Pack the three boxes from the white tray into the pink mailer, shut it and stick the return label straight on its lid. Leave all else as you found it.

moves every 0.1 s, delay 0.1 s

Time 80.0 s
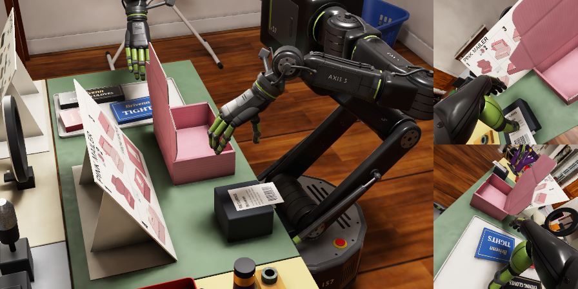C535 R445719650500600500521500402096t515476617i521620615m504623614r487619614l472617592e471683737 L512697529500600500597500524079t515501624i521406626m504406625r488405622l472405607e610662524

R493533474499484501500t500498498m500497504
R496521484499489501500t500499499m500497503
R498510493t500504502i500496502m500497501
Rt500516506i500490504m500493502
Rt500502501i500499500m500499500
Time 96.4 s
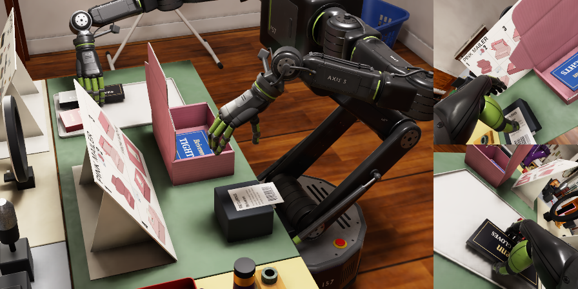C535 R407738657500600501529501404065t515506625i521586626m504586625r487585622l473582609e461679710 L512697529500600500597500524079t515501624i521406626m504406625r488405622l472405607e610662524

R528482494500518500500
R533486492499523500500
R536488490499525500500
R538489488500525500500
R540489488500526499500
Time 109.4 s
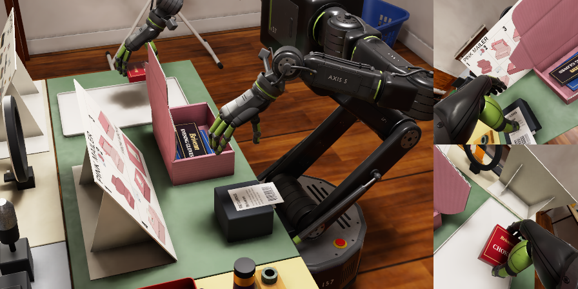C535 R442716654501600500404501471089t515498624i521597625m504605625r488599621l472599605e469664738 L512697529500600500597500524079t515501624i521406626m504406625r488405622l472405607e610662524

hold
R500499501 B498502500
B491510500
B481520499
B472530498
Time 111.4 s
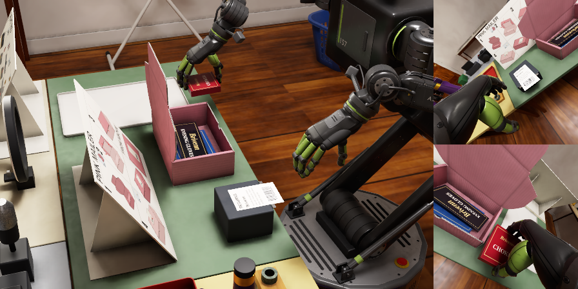C535 R490716634502600501404502472089t515498624i521597625m504605625r488599621l472599605e518664717 L558697508500600500597500522079t515501624i521406626m504406625r488405622l472405607e656662502

hold
R499499500t501510502i500491502r499498501
R498499492
R496500481
R493501466
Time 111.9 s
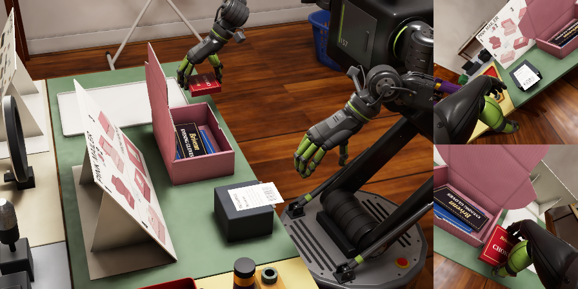C535 R489716632502600501404502472089t515497625i521598626m504605625r487598622l472599605e517664716 L558697508500600500597500522079t515501624i521406626m504406625r488405622l472405607e656662501

R490501454500499501500
R490501446
R491501445499499501500e486501447
R495501445e490498445
R499502447
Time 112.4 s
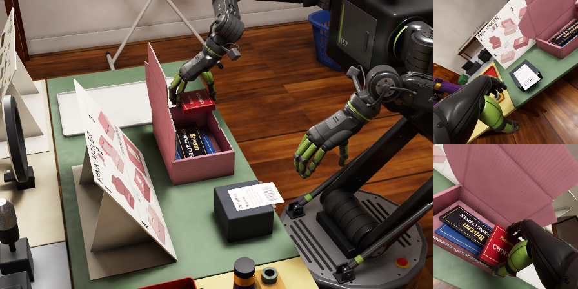C535 R484717604501600500404501471089t516497625i521597626m504605625r487598622l472599605e508665685 L558697508500600500597500522079t515501624i521406626m504406625r488405622l472405607e656662501

R503502456t499510501i500490501r501498500
R503501469
R502501485
R501499496
hold
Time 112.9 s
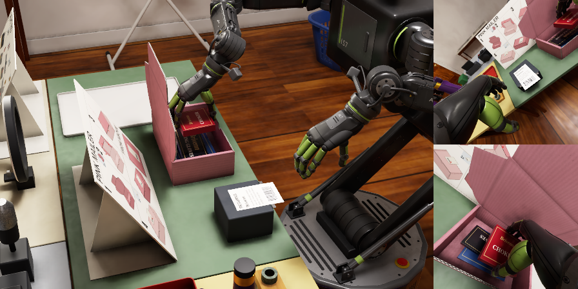C535 R485719587501600500404501471089t515496625i521596626m504605625r488598622l472599605e508666671 L558697508500600500597500522079t515501624i521406626m504406625r488405622l472405607e656662501

hold
R499512501
R498525500500500501500
R499529500t501511501i499492501
R499523501e501509498
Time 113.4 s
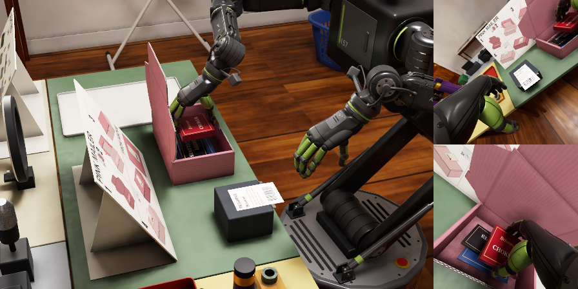C535 R484725586500600500404500471089t515497625i521596626m504605625r488598622l472599605e508671670 L558697508500600500597500522079t515501624i521406626m504406625r488405622l472405607e656662501

R500515502
R501507501t501508501i500493501r500499500
R501503501t500503501i500498501
Rt500499500i500501500m500501500r500501500l500501500
Rt500497500i500503500m500504499r500503500l500502499
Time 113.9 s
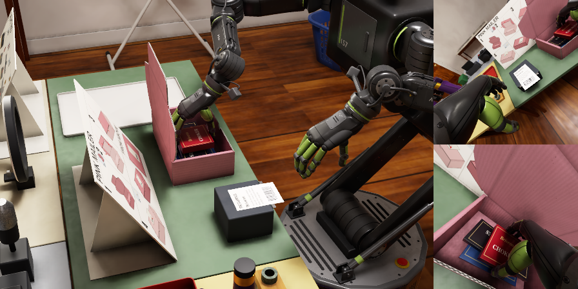C535 R484732586500600500404500471090t515496624i521597626m504605625r488598622l472599605e508673670 L558697508500600500597500522079t515501624i521406626m504406625r488405622l472405607e656662501

Rt500496499i500502500m500506498r500504500l500504498
Rt500493499i500507499m500502500r500506500
Rm500498502r500506500
Ri500504499
Rm500497501l500501499
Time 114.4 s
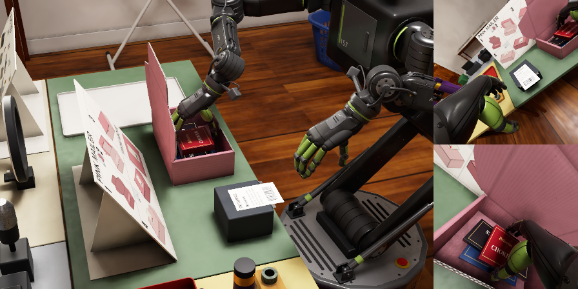C535 R484732586500600500404500471096t515488623i521605624m504608625r488606622l472603603e508673670 L558697508500600500597500522079t515501624i521406626m504406625r488405622l472405607e656662501

hold
hold
hold
hold
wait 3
R501489501
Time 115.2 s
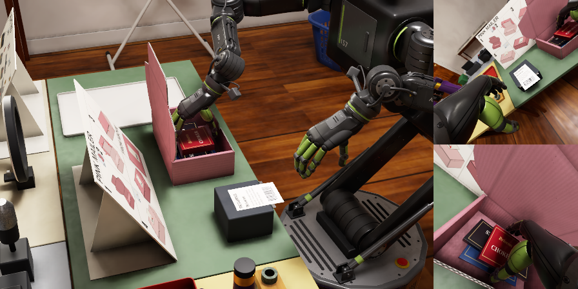C535 R484732586500600500404500471096t515488623i521606624m504606625r488607622l472601604e508673670 L558697508500600500597500522079t515501624i521406626m504406625r488405622l472405607e656662501

R502478502499500501500t500511502i500495501m500494500r500494500l500495503
R503467506497498506500i500488501m500488500r500488500
R504462509494495512500i500493501m500489500r500489500
R504461513491492519500t500505500i500495500m500495500r500496500l500498501e499485529
R504463515489491524500t500502500i500499500m500501500r500498500
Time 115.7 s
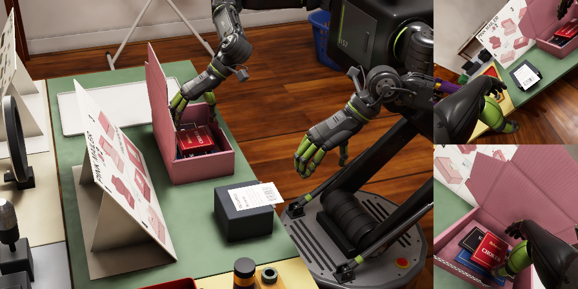C535 R485717588487599493407485467082t515498625i521596626m504595625r488595622l472596607e507668675 L558697508500600500597500522079t515501624i521406626m504406625r488405622l472405607e656662501

R504464516489490525500t500506500i500496500m500499500
R503464515489491525500t500501500i500499500
R500463513489494526500t500506500i500497500m500497500
R495463511488497526500t500498500i500501500m500499500e504502520 Le500499500
R489463509488501526500i500501500e503504511
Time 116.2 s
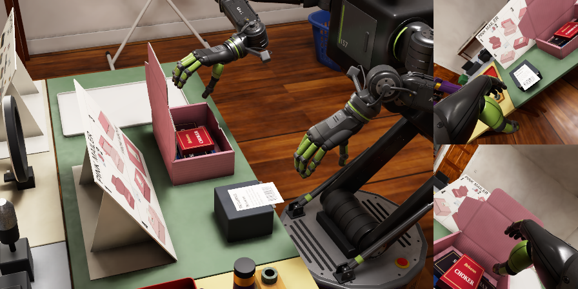C535 R484696595446578469431438462073t515504625i521592626m504593625r488594622l472595607e509666692 L558697508500600500597500522079t515501624i521406626m504406625r488405622l472405607e656662501

R484463506488504526500i500501500e501505502
R479466503488507524500e499506494
R475471500489509521500e497505488
R470479497492509516500
R467488493495509512500
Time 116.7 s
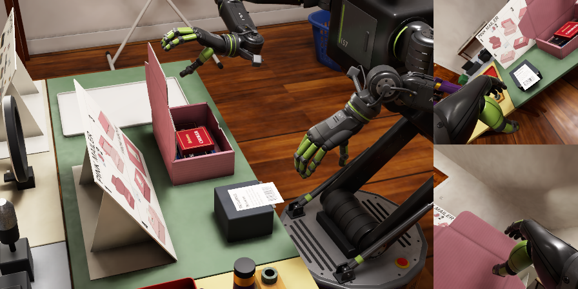C535 R472677596416541464463409484077t515501625i521593626m504593625r488594622l472595607e509668693 L558697508500600500597500522079t515501624i521406626m504406625r488405622l472405607e656662501

R472493493497508507500
R480497495498506504500
R490498499
R498499501500501501500
hold
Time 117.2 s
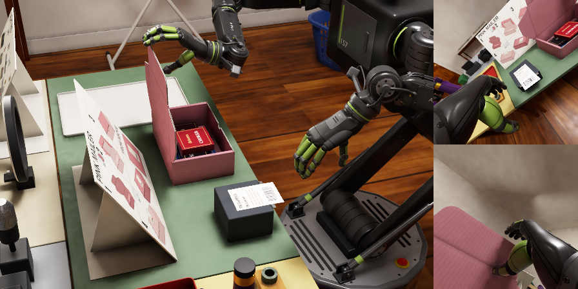C535 R461675593409530472471405491077t515501625i521593626m504593625r488594622l472595607e508671684 L558697508500600500597500522079t515501624i521406626m504406625r488405622l472405607e656662501

hold
R499502501
R498505500500501499500e500500497
R497509501e500502496
R498510501e500503497
R502509502
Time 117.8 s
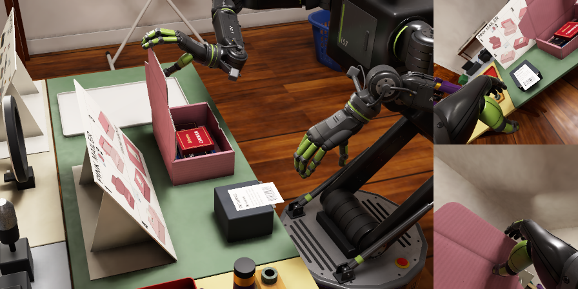C535 R460678593409531473470405491077t515501625i521593626m504593625r488594622l472595607e508671683 L558697508500600500597500522079t515501624i521406626m504406625r488405622l472405607e656662501

R507504503499500501500
R511503505499500502500
R512502505499500503500
R512503505
R513504505500500502500
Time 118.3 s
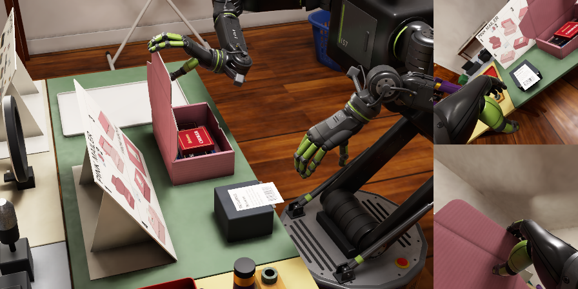C535 R464680594408528472473404492078t515501625i521594625m504593625r488594622l472595607e508674684 L558697508500600500597500522079t515501624i521406626m504406625r488405622l472405607e656662501

R514505505500500502500i500498500
R514507505e501505498
R514511505500500501500i500496500e501506499
R513514505500500501500r500498500e501507499
R510518504i500493501r500497500
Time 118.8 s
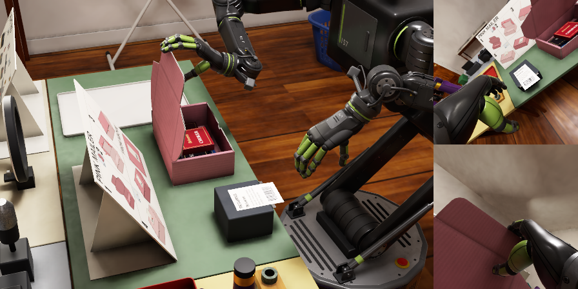C535 R473683597407524472477403493080t515501625i521599624m504593625r488597621l472597606e509677685 L558697508500600500597500522079t515501624i521406626m504406625r488405622l472405607e656662501

R507521503500500499500i500491502r500495500l500497501
R505526503i500489502l501495502
R502529502i500486503r500492501l500496502
R499530501i499484503l500495502
R499523501i499488502r500493501l500495502e502509496
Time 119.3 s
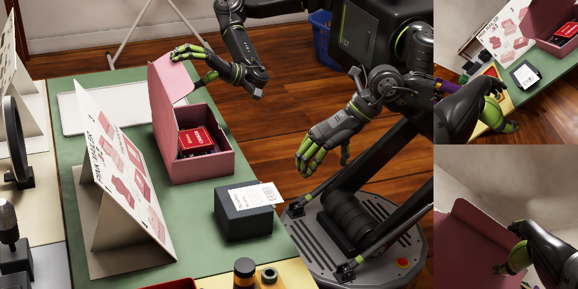C535 R476691598407523472478403493079t515501625i521594625m504595625r488595621l472596607e510681684 L558697508500600500597500522079t515501624i521406626m504406625r488405622l472405607e656662501

R500520501m500498500l500498501e502507495
R499518501l500501500
R497516500m501500500r500499500
R497513500i500494500
R497508500m500501500r500501500
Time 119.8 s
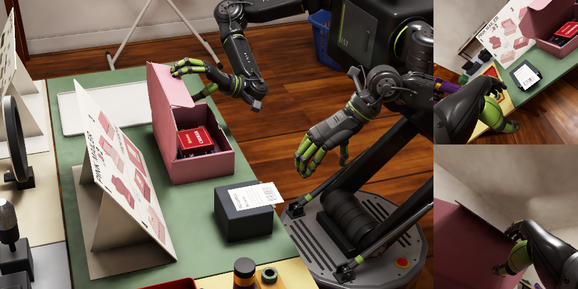C535 R476700598407524472477403493076t515501625i521591626m504593625r487590622l472594607e511686683 L558697508500600500597500522079t515501624i521406626m504406625r488405622l472405607e656662501

Ri500495500r500503500l500501500
R499502501
Ri500495500m500499500r500502500
Ri500495500 L499499501
R501498502 L492498504500501502500
R503494505501500498500i500496501 L483497508500502505500
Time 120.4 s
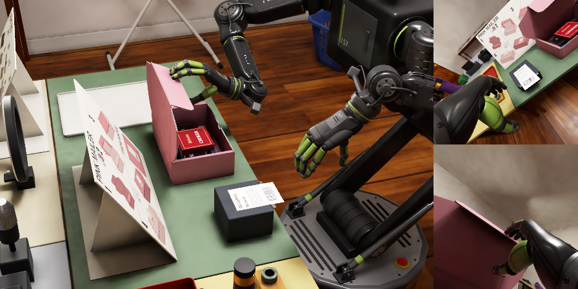C535 R476701598407524472477403493077t515501625i521592625m504594625r487593622l472595607e511687682 L558697508500600500597500522079t515501624i521406626m504406625r488405622l472405607e656662501

R506487509502500496500 L470496513499504509500
R507482514502501493500t500499500i500497501m500501500r500501500l500501500e497485514 L459496517499505512500
R504480522502502490500i499498500e498481522 L453495519499506514500
R500482530503502488500r500501500e501480532 L452495520499506515500
R495485539504502485500i499499500e506479542 L452494520498506515500
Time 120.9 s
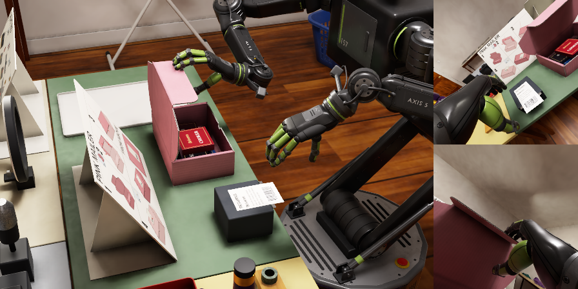C535 R479694605410536475465407490078t515500625i521591626m504594625r487594622l472595607e510679693 L537695516480598499597520514079t515501624i521406626m504406625r488405622l472405607e641663498

R490488544505503482500i499500500e510476548 L452495520499505515500
R483490543505501482500e516476551 L451495520499505515500
R476492538505498483500i500501500e520474548 L452495519499506515500
R468494531506494484500i501502500e523478545 L452495519499506515500
R462496524505490485500i501502500e522483536 L452496518499506515500
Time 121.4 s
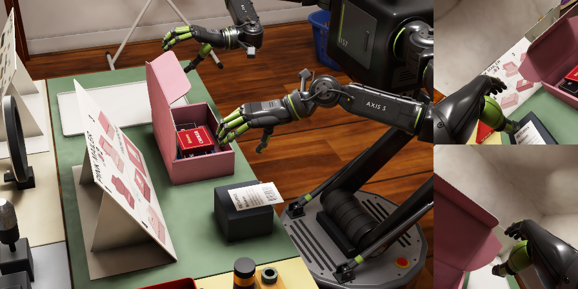C535 R471690625424562480440422483078t515500625i520592626m504594625r487594622l473595607e517668714 L512693525457590501590543504079t515501624i521406626m504406625r488405622l472405607e625666497

R459498516504488487500e516485522 L452496516499505513500
R459499507503488490500e506489508 L454497512499503510500
R462499497502488494500e498492497 L455497507499502507500
R466500488501488497500e491494487 L457499504500501504500
R470501483501489499500 L458499501500500503500
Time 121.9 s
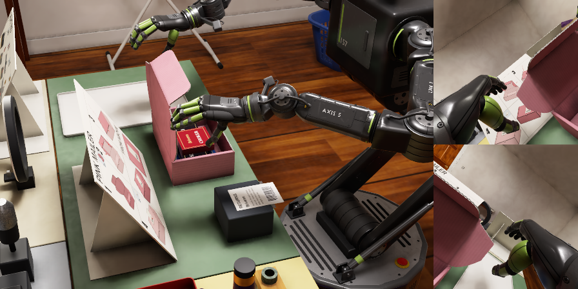C535 R449690630446579471431438462079t515500625i521594626m504594625r487594622l473595607e521660723 L483692532440580504580560496079t515501624i521406626m504406625r488405622l472405607e600672503

R474501482500490500500 L461499500
R481502486500492500500 L470499500
R488501491500495501500 L481498500
L492497499
L499498499
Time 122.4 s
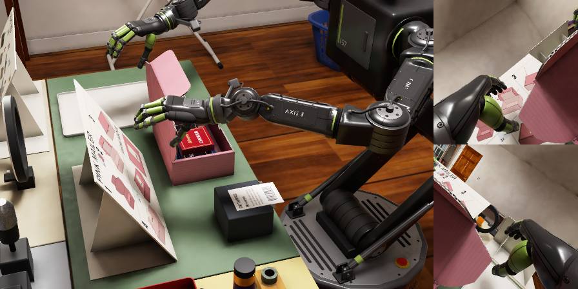C535 R438692623451579464436439453079t515500625i521594626m504594625r487594622l473595607e518659716 L466692532439579504579562496079t515501624i521406626m504406625r488405622l472405607e588671508

L502499499500500500500
hold
L501499500
hold
hold
R501499499
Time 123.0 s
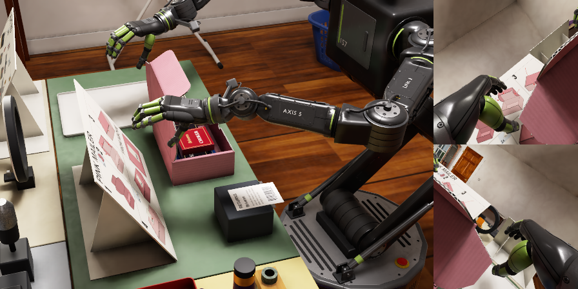C535 R438691623451579464437439453079t515500625i521594626m504594625r487594622l472595607e517659716 L466692532439579504579562496079t515501624i521406626m504406625r488405622l472405607e588671508

L502499500
hold
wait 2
R503499498 L502501502
R505500496500499500500 L502503505
R507500494 L502503507
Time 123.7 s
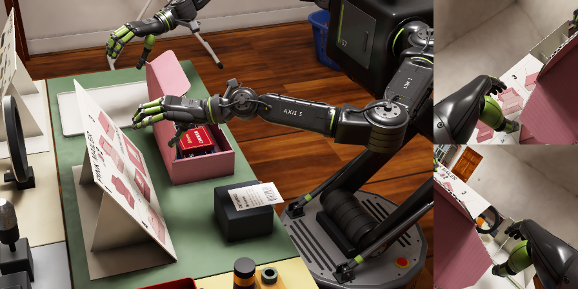C535 R438692623451579464437439453079t515500625i521594626m504594625r487594622l473595607e517660716 L466692532438579503579562496079t515501624i521406626m504406625r488405622l472405607e588671508

R508499494 L503501508
R510499496 L506500508
R511498498 L509500507
R515498499 L513499508
R518499499 L515498510
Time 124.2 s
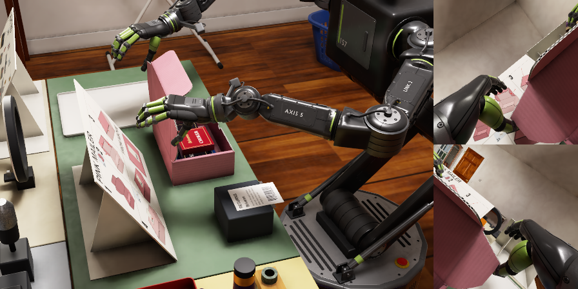C535 R443692620451579463437439452079t513499624i521594626m504594625r487594622l472595607e518661717 L469693537439579503579562496079t514501624i521406626m504406625r488405622l472405607e590675508

R521499496t503500500 L515498513
R522498493e501500502 L514499517500500500500t505499501
R522498488t507501500e498498496 L512499522t508498501
R521499483t511503501 L509498526t512497502e496505503
R519500479t512504501 L504499527t513495502
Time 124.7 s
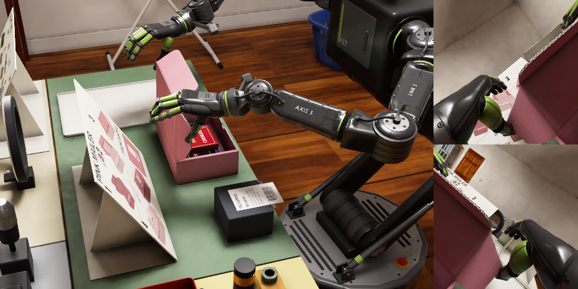C535 R453692618451579463438439452081t509497623i521594626m504594625r487594622l472595607e518661718 L476693544439579503579561495082t508504623i521406626m504406625r488405622l472405607e592678507

R514500479t510503501 L500500525t511495502
R511503481t507503501 L499503522t507496501
R510503485t502506501i500497500m500495500r500496500l500497501 L500503517t502495500i500504500m500505500r500505500l501504501
R512505492t499505500 L505505513t498497500
R514508498t498503500i500497500 L511508509t497497499i500504500l500502501
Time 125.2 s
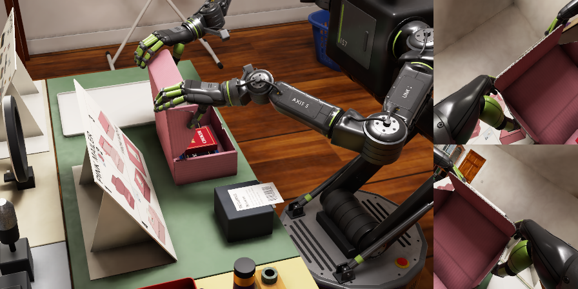C535 R459692610451579463437439452077t517501624i521593626m504593625r487593622l473593608e516662713 L476694554439579503579561495076t518499625i521407626m504407625r488406622l472406607e589680510

R515511503t499504500i500499500m500499500 L514511505500499501500t499496500m500501500r500505500l500503501
R515512505499500501500t501509500i500497500m500498500r500496500l499500500 L515513504t501483500i500509501m500503500
R515514505498500501500t502513500i500494500m500497500r500494500l499498500 L516516503500500502500t503470498i500516500m500507499
R515516505498500502500t502512500m500497500 L516519503500500502500t503467496i500519500m500508499
R515517506498500503500t502512500i500492500m500495500r500495500l499497499 L516521503500500503500t503475495i500520498m500509499r500501500l500501500
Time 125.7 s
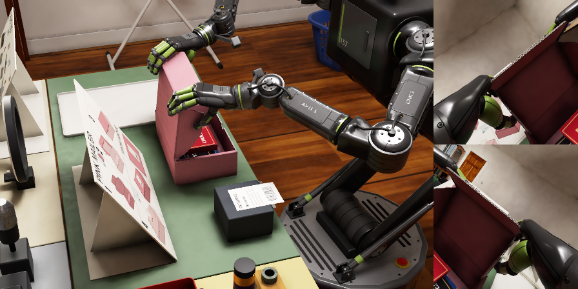C535 R468699611450578462438437453061t514511624i521587626m504587625r487586622l473585610e518668717 L484700558436577503577564495047t514478624i521416626m504416625r488414622l473411609e595688509

R516516506497500504500t502511499i500493500m500493500r500497500l499501499e506514507 L517520504501500504500t503481493i500519497m500513498r500507500l499505500
R516517506498500503500t502510499i500492500m500493500r500494500l500496499e506512508 L517522503500500503500t503494497i500511498m500507499r500506500l499504500
R515517506499498501500t502507499r500494500l499498499e506508507 L515522502500502501500t501510502i500499501m500499501l500503500
R514515506502496497500t501501500i500499500m500499500r500497500l500498500e506501509 L514520502499504495500t500526504i500489501m500489502r500496500l500497500
R514513506506494493500t501493501i500504500m500503500r500503500l500503500 L515517502499507490500t501527503i500488501m500490501l501498500
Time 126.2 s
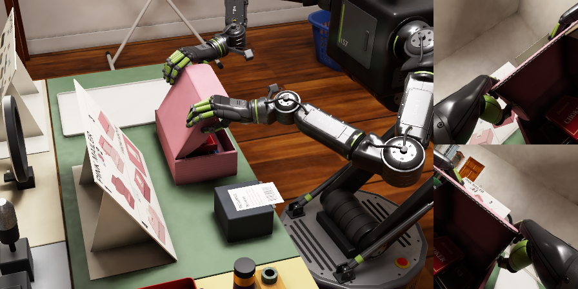C535 R475707615447574459441433454042t514522624i521578626m504579625r487579622l473581609e521673720 L492708559432574504573568495024t514466621i521427624m504426624r488419622l472416609e602695509

R514510507509491489500t501487501i500507500m500505500r500507500l501504500 L515511502498509486500t502521500i500491500l500498500
R513509507511490488500t502488501l500504500 L515509501497510484500t502513499e498461487
R511510506512490488500t501493500i500502500l500503500 L514510501496510483500t502508500e495461490
R510512506512490489500t500498500 L512512500496510484500t500498500
R508511505509492491500 L509512500497508488500t499494501i500503501
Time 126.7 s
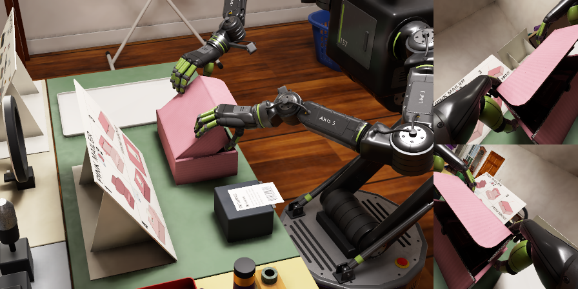C535 R483715619470590468440456433060t515509625i521586626m504584625r487585622l473587609e522663724 L501716560457590510587544478069t516498624i521411625m504416625r488415622l472413609e602678503

R506509503506494494500 L507510500498506491500t499494501i500504501
R503505502504497497500i501498500 L504506501t500496500i500505500
Lt500498500m500501501
R501499500i500498500 Li500505500
Li501505500
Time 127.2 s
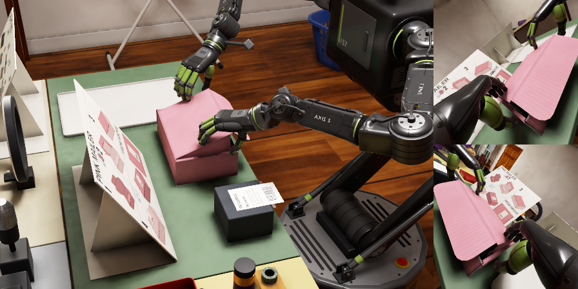C535 R485719620480594473442467426060t515509625i522585626m504584625r487585622l473587609e522660723 L503720560467594510589535471061t515491624i521413625m504415625r488415622l472413609e601674502

R501498501 Li501505500
R498498506501498499500 L501499500i501505500
R494497513503496498500 L500497500500499499500i500505500
R489497518505494497500 L499494500500498498500i500505500
R486497520506492496500 L497491499500498498500
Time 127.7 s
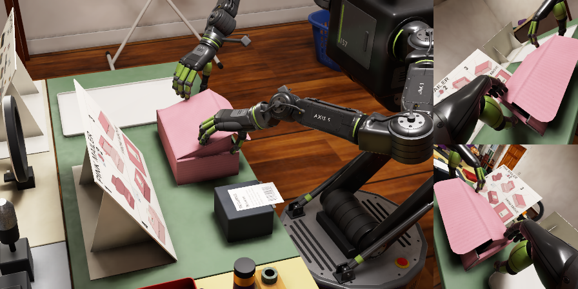C535 R483718624483595476445470422060t515509625i521584626m504584625r487585622l473587609e523658724 L503719560468594510590533472059t515491624i521417625m504416626r488415622l472413609e601674502

R482497518506493496500 L496486499499497498500t500505500i500497501m500495500r500495500l500496499
R475499509506494497500 L495478500499496497500i500495501
R471503501505494498500e487493479 L493472501499494496500i499495500
R466505494505494498500e484517481 L491466502499492494500i500497499
R462508491506494497500 L490459505499490493500
